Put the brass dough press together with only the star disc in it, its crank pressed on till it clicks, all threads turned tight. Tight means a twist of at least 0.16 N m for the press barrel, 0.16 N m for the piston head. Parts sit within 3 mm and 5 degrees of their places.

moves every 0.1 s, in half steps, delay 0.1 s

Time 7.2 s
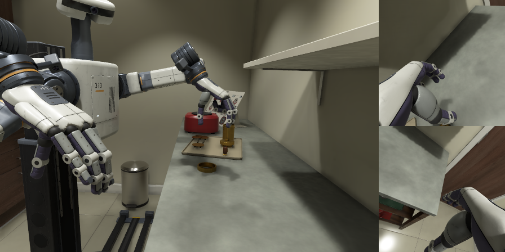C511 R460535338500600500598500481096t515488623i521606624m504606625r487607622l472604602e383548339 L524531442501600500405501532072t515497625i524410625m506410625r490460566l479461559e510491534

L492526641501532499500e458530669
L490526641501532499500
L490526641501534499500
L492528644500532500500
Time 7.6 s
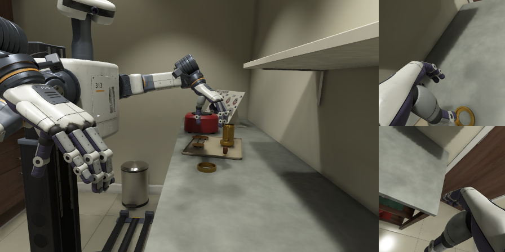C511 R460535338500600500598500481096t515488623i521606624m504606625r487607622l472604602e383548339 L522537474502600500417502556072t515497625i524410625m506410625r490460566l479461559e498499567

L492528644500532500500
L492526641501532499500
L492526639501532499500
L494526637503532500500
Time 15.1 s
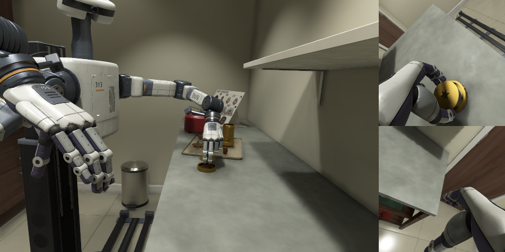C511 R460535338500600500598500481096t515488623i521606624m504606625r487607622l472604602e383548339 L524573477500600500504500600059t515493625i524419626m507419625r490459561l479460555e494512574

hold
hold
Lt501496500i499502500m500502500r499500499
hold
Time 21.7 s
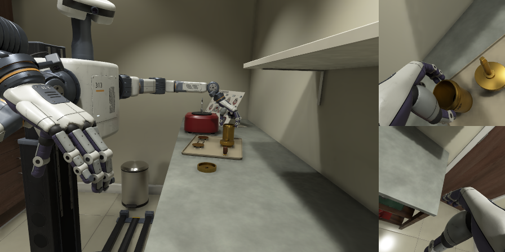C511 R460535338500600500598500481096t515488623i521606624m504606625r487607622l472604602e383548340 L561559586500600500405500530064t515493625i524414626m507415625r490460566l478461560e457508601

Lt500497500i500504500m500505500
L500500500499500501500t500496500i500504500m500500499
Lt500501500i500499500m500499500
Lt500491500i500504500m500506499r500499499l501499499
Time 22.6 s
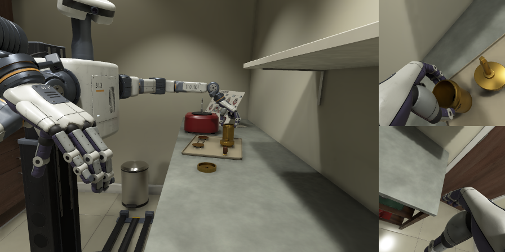C511 R460535338500600500598500481096t515488623i521606624m504606625r487607622l472604602e383548340 L561559586499600500405499530057t515489625i524418625m506417625r490460563l479460556e457508601

L486420488500482497500m500517496r500500497l500500498
L464392468500472497500l500500498
L441390445500466500500r500499497l500500498
L426406424500464500500
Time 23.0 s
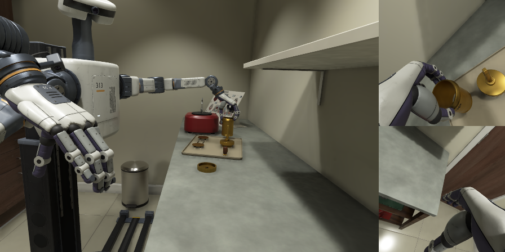C511 R461535338500600500598500481096t515488623i521606624m504606625r487607622l472604602e383548339 L556543582500600500401500517057t515489624i524418625m506417625r490460560l479460554e452507603

L421436407501464501500r500499498l500499498
L419454394501464501500
L422470386499464501500
L427482379499464501500r500499499l500499499
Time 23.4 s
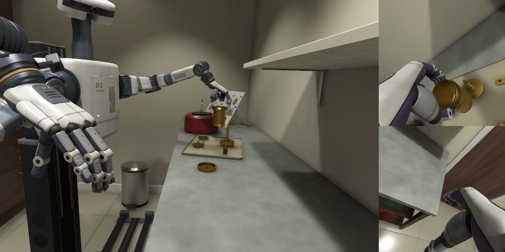C511 R461535338500600500598500481096t515488623i521606624m504606625r487607622l472604602e383548339 L541531564501600500400501491057t515489624i524418625m506417625r490459557l478459552e449506604

L435494373499464501500
L444502368500464503500e590478466
L452512365500464503500r499499499
L459518364501466501500
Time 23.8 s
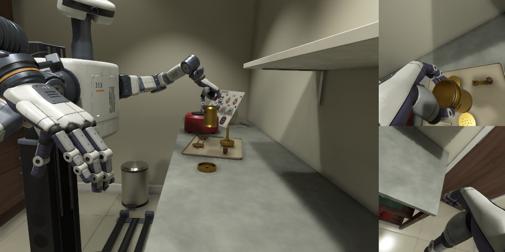C511 R460535338500600500598500481096t515488623i521606624m504606625r487607622l472604602e383548339 L528530539501600500406500467057t515489624i524418625m506417625r490458556l478459551e465503598

L466526362500466503500e640470406
L476530367500466503500e632452386
L485534367500466503500e616428370
L492540368500464500500e598418354
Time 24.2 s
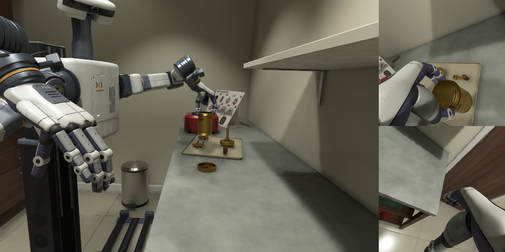C511 R461535338500600500598500481096t515488623i521606624m504606625r487607622l472604602e383548340 L522535512500600500416500445057t515489624i524418625m506417625r490458556l478458551e491493576

L498546368500464500500e580416341
L506552371500464500500e560420330
L510554390500464500500e539436342
L512552418499462499500e523462372
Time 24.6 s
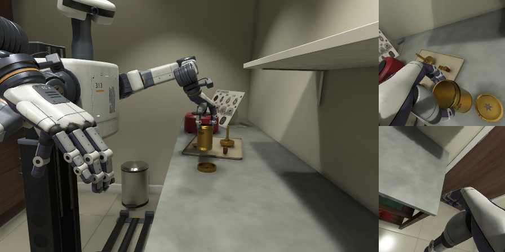C511 R461535338500600500598500481096t515488623i521606624m504606625r487607622l472604602e383548339 L522545486500600501432501426057t515489624i524418625m506417625r489458556l478458551e504478544

L509540452497470500500e514490420
L506518480
hold
L499498501500500500500
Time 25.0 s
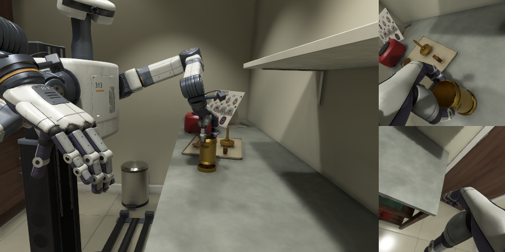C511 R461535338500600500598500481096t515488623i521606624m504606625r487607622l472604602e383548340 L524552477500600500446500416057t515489624i524418625m506417625r489458556l478458551e505477533

hold
hold
L499506501
L497512503
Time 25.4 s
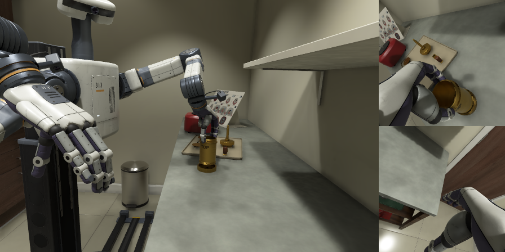C511 R461535338500600500598500481096t515488623i521606624m504606625r487607622l472604602e383548340 L524553477500600500446500416057t515489624i524418625m506417625r489458556l478458551e506477533

L497514503
L499510501
L499508499
L499506499
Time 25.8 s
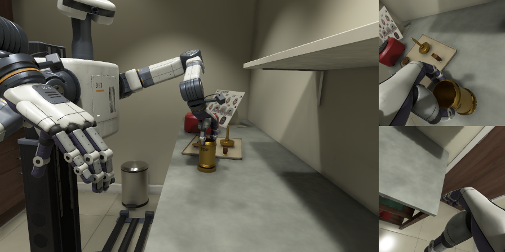C511 R461535338500600500598500481096t515488623i521606624m504606625r487607622l472604602e383548340 L523556478500600500446500416057t515489624i524418625m506417625r489458556l478458551e506479533

L500506500
L500506500
L500506500
hold
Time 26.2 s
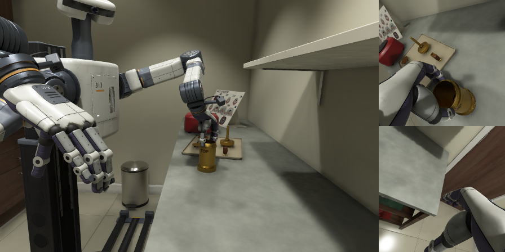C511 R460535338500600500598500481096t515488623i521606624m504606625r487607622l472604602e383548340 L524557478500600500446500416057t515489624i524418625m506417625r489458556l478458551e506480532

L499504501
hold
hold
L499506501499546501500
L499508499499590501500e485490554
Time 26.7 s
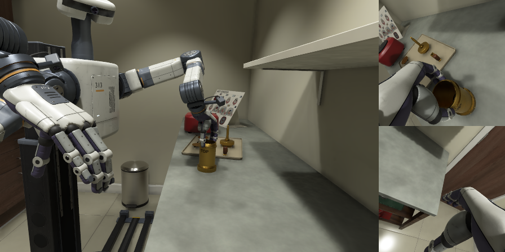C511 R460535338500600500598500481096t515488623i521606624m504606625r487607622l472604602e383548340 L524557478500600500438500421057t515490624i524418625m506418625r489458556l478458551e506479534

L497508500500614500500e478490580
L497508500500616500500e472498594
L499508499500620503500e463508608
L497508500500620503500e456516613
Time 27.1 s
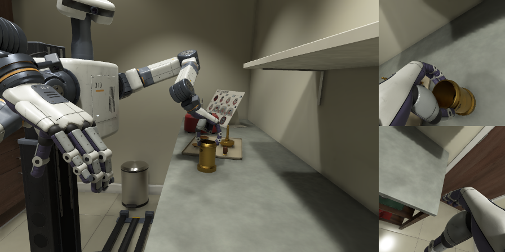C511 R460535338500600500598500481096t515488623i521606624m504606625r487607622l472604602e383548340 L524557477500600500401500489057t514490624i524418625m506418625r489458556l478458551e501478552

L497508500500616500500e453524607
L497508500500612500500e454522590
L496508501500600503500e460506562
L496508501500584503500e471494536
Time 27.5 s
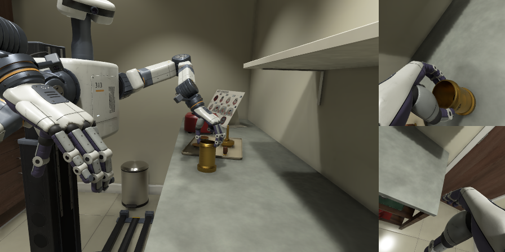C511 R460535338500600500598500481096t515488623i521606624m504606625r487607622l472604602e383548340 L523557477500600501420500560057t514490624i524418625m506417625r489458556l478458551e492480569

L497510500500576503500t504470495i498515498r500499500e483492520
L497508500499570501500
L497508500499566501500e500532517
L497508500501566501500e510564519
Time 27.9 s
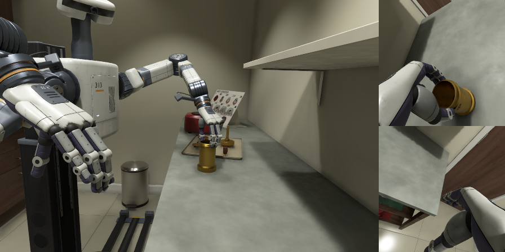C511 R460535338500600500598500481096t515488623i521606624m504606625r487607622l472604602e383548340 L523557477501600500457500590057t515490624i523419625m506418625r490457556l478458551e489481573

L497508500501566501500e515582516
L497508500500574503500e521594505
L497508500500586503500e527592490
L497508503500598503500
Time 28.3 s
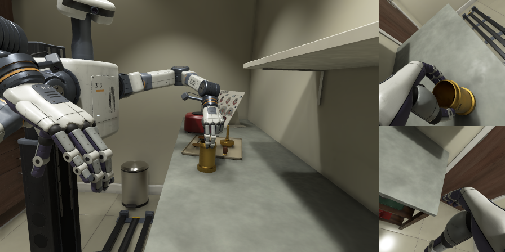C511 R460535338500600500598500481096t515488623i521606624m504606625r487607622l472604602e383548339 L523557477501600500506500600057t516490624i523419625m506418625r490457556l478458551e493498574

L497508503501608501500
L499508501501616501500e552524421
L499508501501620501500t501470495e552518410
L499508501501620501500e548508403
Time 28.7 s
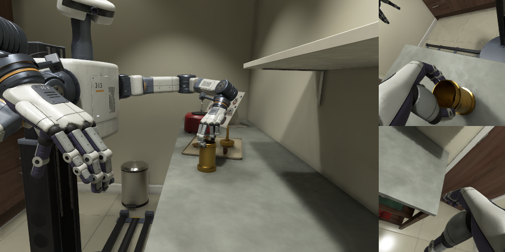C511 R460535338500600500598500481096t515488623i521606624m504606625r487607622l472604602e383548339 L523557477501600500574500568057t516490624i523419625m506418625r490457556l478458551e503504560

L499508501501618501500e541496402
L499508501501618501500e532486404
L500508500503618500500e525486408
L500508500501618499500e520468411
